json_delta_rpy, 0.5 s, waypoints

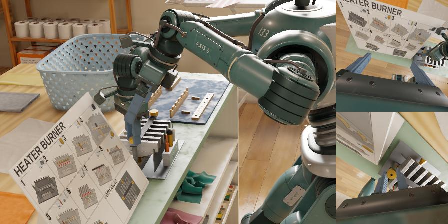R 469 104 114, 0 1 -100, 69 -73 -1, 24. L 386 336 311, 47 -3 -88, -7 -100 -1, 110. Base. Camera 88 1441 792, 19 -90 -40, -98 -18 -5

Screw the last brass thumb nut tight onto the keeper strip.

{"right": {"position": {"x": 0.2, "y": -1.2, "z": -1.9}, "rotation": {"roll": -0.6, "pitch": 0.8, "yaw": -58.1}, "grip": 0.00}, "left": {"position": {"x": 0.6, "y": 0.2, "z": 2.6}, "rotation": {"roll": -0.3, "pitch": 0.3, "yaw": 0.2}}, "base": {"forward": 0.4, "left": -0.1, "turn_left": 0.0}}
